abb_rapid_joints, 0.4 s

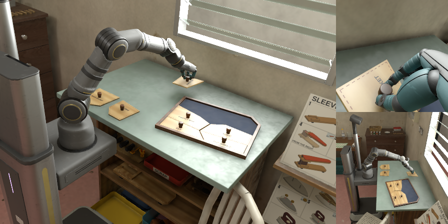R joints 49 25 45 94 -55 35 92, 598 -137 950, 36 22 -91, 51 -86 -1, 6, tips 13 25 104, 13 50 106, 6 37 55. Torso joints 454. Base. Camera -580 -838 1588, 71 48 -52, 60 -80 8
MoveAbsJ [48.6,25.2,44.5,94.2,-55.2,34.8,92.0], vmax, fine, tool0;
g_MoveTo 6.0;
Set_thumb [13.0,24.8,104.4];
Set_index [13.3,50.1,105.8];
Set_middle [5.6,36.7,54.6];
Set_torso [453.5];
Set_base [0.0,0.0,0.0];

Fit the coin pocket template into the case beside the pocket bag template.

MoveAbsJ [34.9,23.9,32.4,91.4,-61.5,58.9,126.7], vmax, fine, tool0;
g_MoveTo 0.0;
Set_thumb [13.9,34.4,101.7];
Set_index [14.8,40.1,102.6];
Set_middle [5.6,37.7,53.0];
Set_base [0.0,-0.1,0.0];
